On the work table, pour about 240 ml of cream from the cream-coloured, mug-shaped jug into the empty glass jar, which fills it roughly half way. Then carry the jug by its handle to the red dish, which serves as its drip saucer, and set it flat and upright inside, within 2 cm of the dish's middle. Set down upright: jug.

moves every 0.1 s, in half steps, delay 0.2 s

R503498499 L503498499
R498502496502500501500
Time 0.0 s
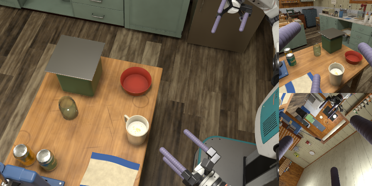C560 R588695445459507409591497459116e691750518 L528701325433507574571480567116e626755223

R491510492505498503492
R477520484509498504500
R461532479514496507482
R450544471520496509500
R439552466524496511491
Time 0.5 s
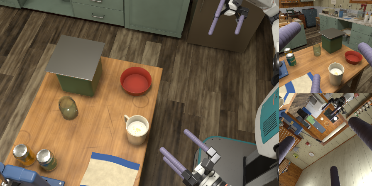C560 R585698444460510409591500460110e690747519 L528701325433507574571480567116e626755223

R434558462525494512500
R430560460527494511490
R429560462527494511500
R429562462527494514491
R429562462527496514500
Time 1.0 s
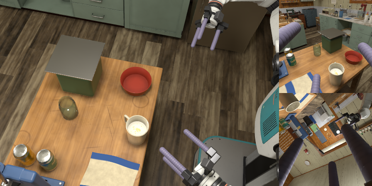C560 R566714433464528411593519468079e679728521 L528701326433507574571480567116e626755223

R429560462527496514490
R428560463527494514500
R428560463527494514491
R427560462527496514500
R428558463527496514490
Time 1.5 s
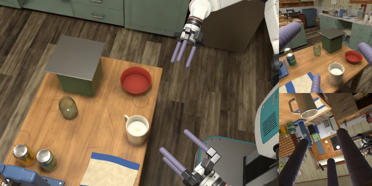C560 R546732423465546418591537482055e659707518 L528701325433507574571480567116e626755223

R428558463527494514500
R428558463527494514500
R427558465527496514500
R427556465527496514500
R429556466527496514500e418474435
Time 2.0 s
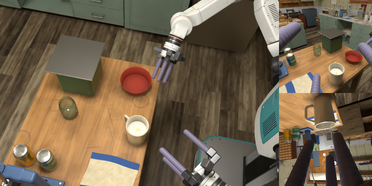C560 R525749413464561430587550500042e635696507 L528701325433507574571480567116e626755223

R429554466526496515500e422478430
R434550470524496514500e430486433
R445542475521496512500e439492440
R459530482516498508500e455496453
R473518489510498507500e470498465
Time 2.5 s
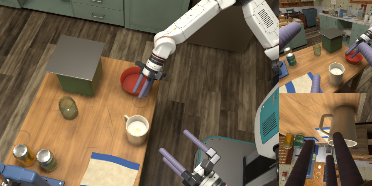C560 R505765403460573444580557518042e613690490 L528701325433507574571480567116e626755223

R488508497e483500482
R497500501e493502493
Re495502497
hold
hold
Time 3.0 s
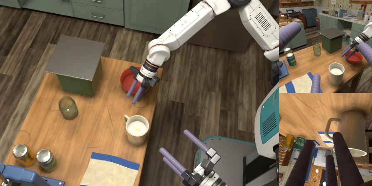C560 R500769401458575448577559523042e607689483 L528701325433507574571480567116e626755223

hold
hold
R505496503
hold
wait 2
R498506496
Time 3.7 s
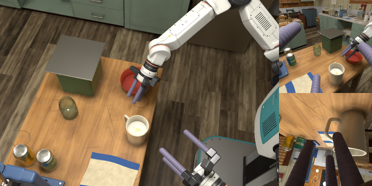C560 R500768401458574448577559523042e607689483 L528701325433507574571480567116e626755223

R492518487
R481532478
R474542470
R475548466
R476548467
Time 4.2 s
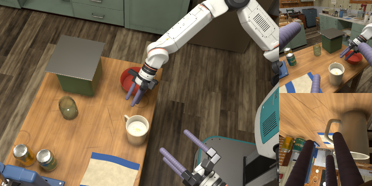C560 R498773398458575448578559523042e603691480 L528701325433507574571480567116e626755223

R479542471
R481536475
R483530479
R488524482
R493516488
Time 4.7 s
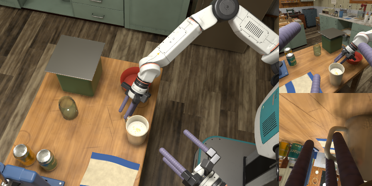C560 R491785390459575448578559523042e593699473 L528701325433507574571480567116e626755223

R497506493502500501483
R502498494
R504494491
hold
R503496499
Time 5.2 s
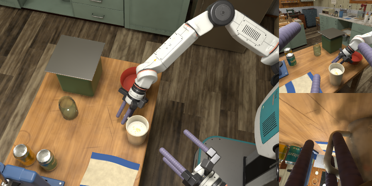C560 R488790386458575449577559523037e590702469 L528701325433507574571480567116e626755223

hold
R503498502500500500475
hold
hold
hold
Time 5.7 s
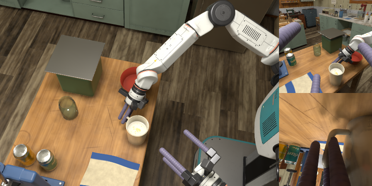C560 R488789385458575449577559523018e590702468 L528701325433507574571480567116e626755223

R503494499
R503490499
R504484501e501496498
R503476502497500501500e503494499
R502468501
R503468502
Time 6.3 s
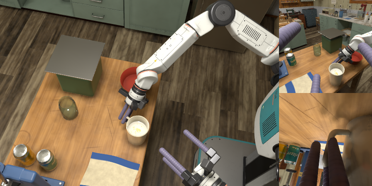C560 R488789385458575449577559524018e590700468 L528701325433507574571480567116e626755223

R505468503
R506476502495500497500
R504486501
hold
hold
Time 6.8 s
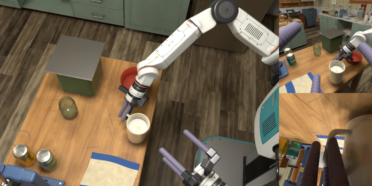C560 R488782385458575449577559524017e592697468 L528701325433507574571480567116e626755223

hold
R504492501
R503492502497498498500
R503494502498496496500
R502498501496490495500
R499496497498484496500
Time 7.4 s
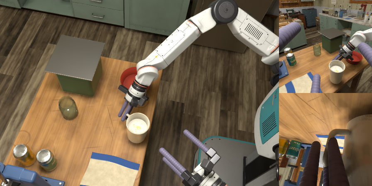C560 R488782385458575448577559524017e592698468 L528701325433507574571480567116e626755223

R497498501498480496500
R498498499497476498500
R499502497498472499500
R499502497498472499500
R499496497498478499500
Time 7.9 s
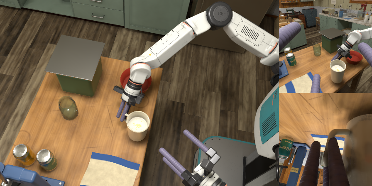C560 R487783385469576443573558537018e589707470 L528701325433507574571480567116e626755223

R502496501
R506492502498498496500
R506492502496500495500
hold
hold
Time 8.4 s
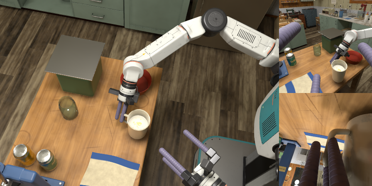C560 R486784384478576439566558548018e586713468 L528701325433507574571480567116e626755223

R503494502499498497500
R503496502499494497500
R503500499501488498500
R503500499501484496500
R500502500499480494500
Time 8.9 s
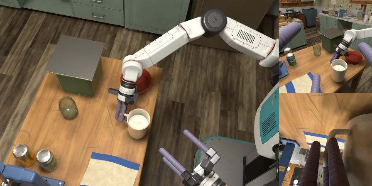C560 R486784384479576438565558549018e585714467 L528701325433507574571480567116e626755223

R500504500498480496500
hold
hold
R508492503499500497500
hold
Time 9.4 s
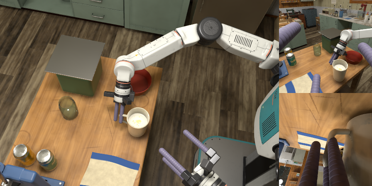C560 R485786384490576436557557559018e582720461 L527701325433507574571480567116e626755223

hold
R503498502500500500500
hold
hold
R506492502
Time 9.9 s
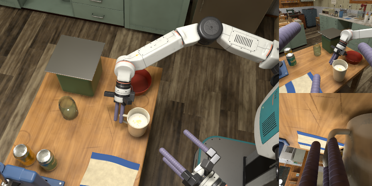C560 R485786384489577437557557559018e582719461 L528701325433507574571480567116e626755223

hold
hold
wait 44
R506496502498500496500
R506500502497498493500
R506504502497496491500
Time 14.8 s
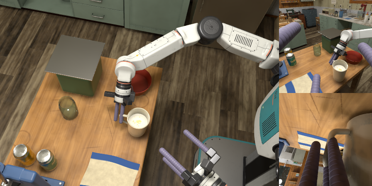C560 R485787384488577437556558560018e582719462 L528701325433507574571480567116e626755223

R504506501
R504504501497498493500
R506500502
hold
hold
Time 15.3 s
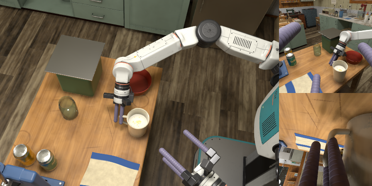C560 R485789383493576436557556560018e581722459 L528701325433507574571480567116e626755223

hold
hold
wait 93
R504498501500500500500
hold
hold
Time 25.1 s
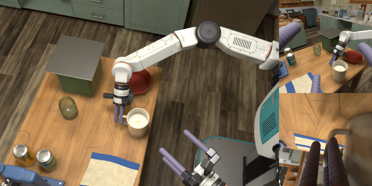C560 R485789383493576435557556560018e581723459 L528701325433507574571480567116e626755223

hold
R504498501500500500500
hold
hold
hold
R503498499501500498515
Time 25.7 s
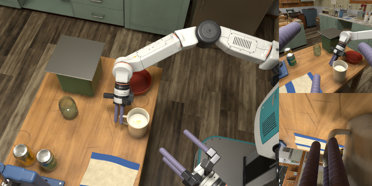C560 R485789384493576435556557560018e581723459 L528701325433507574571480567116e626755223

hold
hold
hold
hold
hold
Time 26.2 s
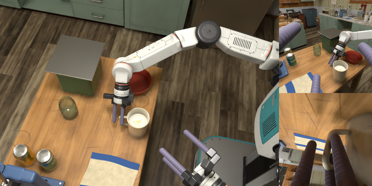C560 R485789383493576435556556561033e581723459 L528701325433507574571480567116e626755223

R502496504
R503494507498500499500
R502490511497500501509 L503498502
R502484518496500502500 L498506506497504501500
R501474527 L493514514496508502491e497482498
R503462538499500502500 L482528524494514501500e497464493
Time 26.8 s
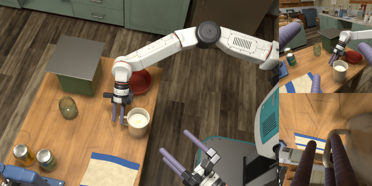C560 R485789384494576435556556560033e581723459 L528701325433507574571480567116e626755223

R510452546499504502503 L473540533492520502481e483456496
R519448547502508501500 L467548538489524502500e471456497
R526450547504512498505 L466552540488524504489e463446501
R531454547504514498500 L467552538489524502500
R535462548504516498500 L469550535491524503500
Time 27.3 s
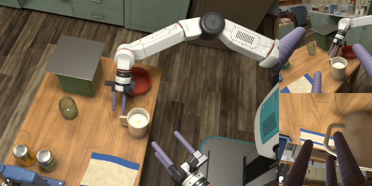C560 R487778394490575435557558558045e585716468 L521710332445512583581486556097e623747222

R537468549505518496503 L470546533491522503490
R539470553503516495500 L470546533491522503500
R541474557502516497500 L471548536489524502500e442424526
R544476564505518496504 L468552536488524504489e429434537
R549472570505518496500e560462543 L461562544485530504500
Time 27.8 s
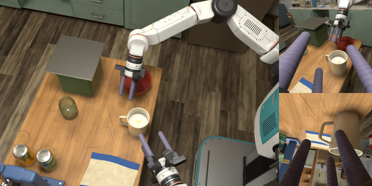C560 R495768407482578440567554550053e598705483 L511725341464519591592492538076e612728224

R553472575505520496504 L459564547488532504490
R557474580505520496500 L459564547488530504500
R558472583505520496504 L458566544485530504489
R559470584506522494500 L459566542485530504500
R559470581506522494503 L459566542487530505497
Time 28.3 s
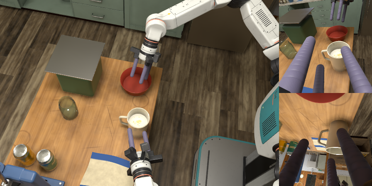C560 R507762424474580446576551540061e617696497 L502740351486528595599497515055e590713238

R555472576505520496500e567484526 L459562540488528504500
R550474572505518496504 L461558536488526504500
R548476569506516494500 L464552531488524504500e430532595
R545478562506516494500 L468548529488522504500e439550589
R544476559507516497504 L470546526491520503500e445554591
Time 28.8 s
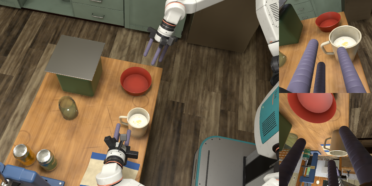C560 R523754448466583457585547524072e639692507 L488760364515541590599501484042e566713263

R545476562507516497500 L473542523492518502500e457544596
R544476564505516496504 L477536520492516502500
R547476566505518496500 L482528517493514503500
R549476570505518496500 L487520513495510504500
R543478558505516496500e536526515 L496510507
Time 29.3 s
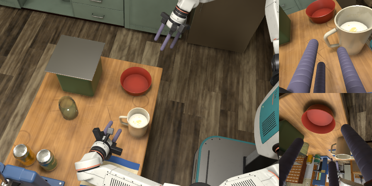C560 R535749465462586466589544512080e655694512 L480772371531549581593500464042e553725288

R529482539505510496500e515528513
R515490520502506497500e504518508 L501498496500500500500
R506496506e494502501 L501498496
Re494496498
hold
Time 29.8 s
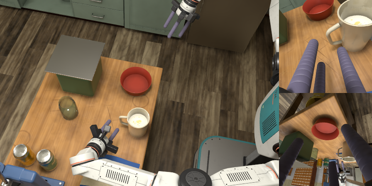C560 R545744478460588473591542502080e665702516 L478775373534551579592501460042e550728297

hold
hold
hold
R502496497 L507496497
R502496494 L509496497
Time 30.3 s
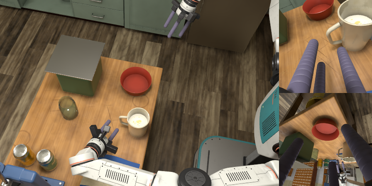C560 R545744478461588473591541502080e665701516 L477775373534551579591501460042e550728298

hold
hold
hold
hold
L507506504500496500500
L513512513500492500500
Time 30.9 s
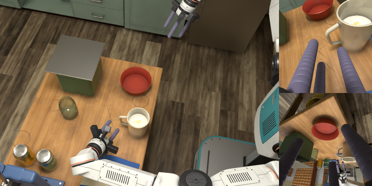C560 R545744478461588473591541502080e665701516 L478775373534551579591501460042e551727296

L519520522500490500500
L522528532500488500500e509514465
L522528539500490500500e506520477
L519526540500494500500
L515522539
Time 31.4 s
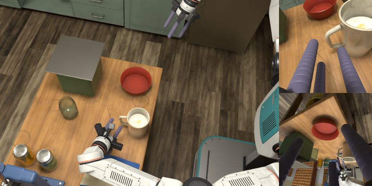C560 R545744478461588473591541502080e665701516 L481779377530552580594500465042e552728288

L514522536
L511518529
L510514521
L508508513e498520506
L506502509502498501483e499520502
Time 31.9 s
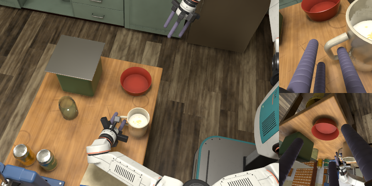C560 R544744478461588473591541502080e665701516 L485787388527552581595500469042e552731289

L508496506
L512490503500500500500
L508488498
L504494498
hold
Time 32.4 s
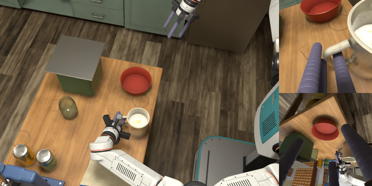C560 R545744478461588473591541502080e665701516 L487787391526551582595501469025e552733288

L503498499500500500475
hold
hold
hold
L504496498
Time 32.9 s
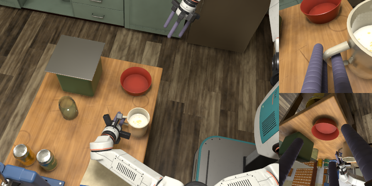C560 R544744478461588473591541502080e665701516 L487787391526552582595500469019e552732288

L504492498
L502484497
L501470498
L503458499
L506456499
L505454496
L502462497
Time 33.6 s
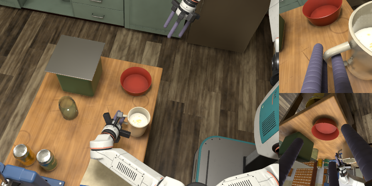C560 R544744478461588473591541502080e665701516 L487784391525552582595502469019e553730287

L502476497499500494500
hold
hold
L504496498501500496500
hold
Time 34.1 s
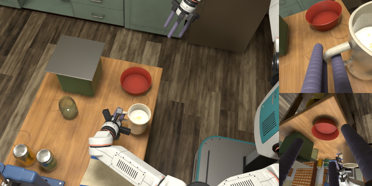C560 R544744478461588473591541502080e665701516 L487776391526552582595501469019e553727286

L502494497
L499490494499498497500
L492488494501494498500
L484484492502490501500
L475480488502486501500
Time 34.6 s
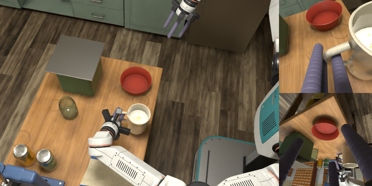C560 R544744478461588473591541502080e665701516 L486776391525552582595501470019e553727286

L461472486502480504500
L452466485501478506500
L447464481500474507500
L443462481500470510500
L443460481500470510500
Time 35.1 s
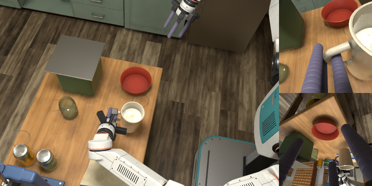C560 R544744478461588473591541502080e665701516 L477771389509551585599507485019e554725282

L441458480499470509500
L441460480499470509500e504478501
L441458480498470511500e505474503
L441460480496470509500e504472508
L444460479496470509500e503468514
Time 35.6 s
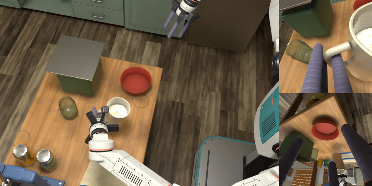C560 R544744478461588473591541502080e665701516 L460761384479551583597519512019e556720278

L446460480496468509500e501464520
L446460480494468508500e503458528
R503496499502500501500 L445458482494470508500e502452540
L446460480493470510500
L446460480492468509500
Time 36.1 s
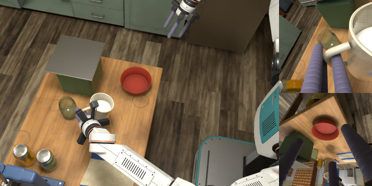C560 R544744478461588473591541502080e665701516 L443752379451551570587531538019e558710281

L446460480492468509500
L447466481492468509500
L449474480493468507500
L450484481491470506500
L450494481490470508500e499494608
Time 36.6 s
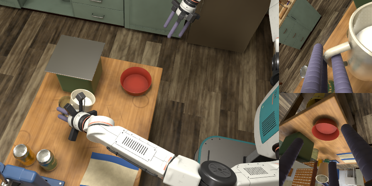C560 R544744478461588474591541503080e665701516 L427744375428550549569543558019e559696297

L452504482493470507500e497512611
L458508484494472506500e493534596
L467514488495478504500e490548575
L475514490498482503500e489552555
L484508492499488502500e489546534
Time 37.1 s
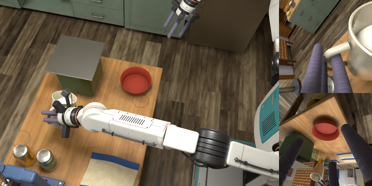C560 R544744478461588474591541503080e665701516 L413745370416548523549552570019e558695323

L493502493499492502500e492538519
L500498493e496526507
L505496496e497518501
Le495514497
L507492500504500501500
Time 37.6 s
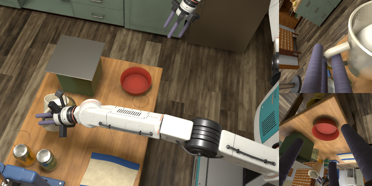C560 R544744478461588474591541503080e665701516 L407749369413547513541555573019e557703332

hold
L507494497503500502500
hold
hold
hold
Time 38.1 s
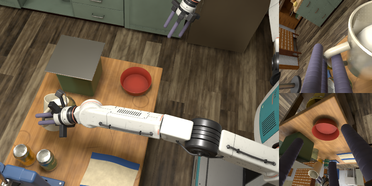C560 R544744478461588474591541503080e665701516 L407749369412546513540555573019e557702332

hold
hold
hold
hold
hold
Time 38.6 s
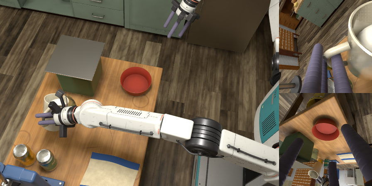C560 R544744478461588474591541503080e665701516 L407749369412546513540555573019e557702332

hold
hold
hold
hold
L507494500502500501500
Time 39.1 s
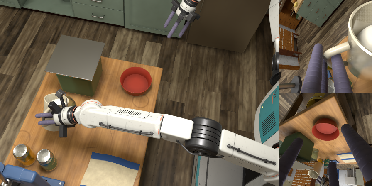C560 R544744478461588474591541503080e665701516 L407749369412546513540555573019e557702332

L508492503499498502500
L508490506495498504500
L508488510491500506500
L510488514487500508500
L510488514486498510500
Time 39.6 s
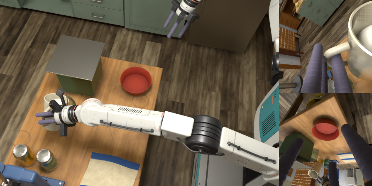C560 R544744478461588474591541503080e665701516 L407748370411545511538558572019e558702335

L511488512486498510500
L511488512486498507500
L510488510487498505500
L510490507489500505500
L509492504491500506500
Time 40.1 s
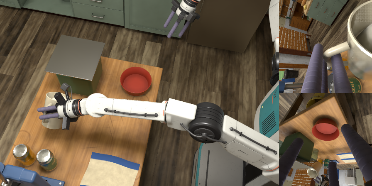C560 R544744478461588474591541503080e665701516 L409746374408539504532571563019e561702345

L508492503492500504500
L509492504492500504500
L509490501492500504500
L509492501493500503500
L507492500496500502500
